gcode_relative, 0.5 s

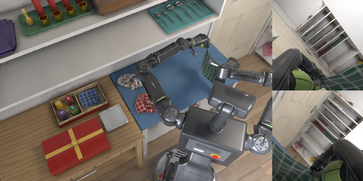R 496 -16 1103, 35 -13 -93, 87 -32 37, 0, tips 15 39 125, 21 51 126, 4 47 126, -13 47 122, -27 49 110. L 636 143 1101, 42 -40 -82, -60 56 -57, 0, tips 13 -40 125, 23 -50 126, 4 -51 126, -13 -47 121, -27 -49 109. Base. Camera -500 162 2206, 49 22 -84, 36 -93 -4

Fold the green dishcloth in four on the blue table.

G4 P0
